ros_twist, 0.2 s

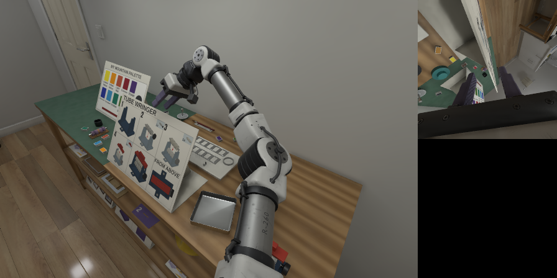R 912 163 282, 8 71 -70, -66 56 50, 44. Base. Head 0 37. Camera 257 -1 617, 80 0 -60, 0 -100 0

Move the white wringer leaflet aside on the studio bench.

twist: {linear: {x: 0.000, y: 0.087, z: -0.076}, angular: {x: 0.00, y: 0.00, z: 0.00}}
gripper: {position: 0.044}
cmd_vel: {linear: {x: 0.000, y: 0.000}, angular: {z: 0.00}}
head: {pan: 0.00, tilt: 0.00}
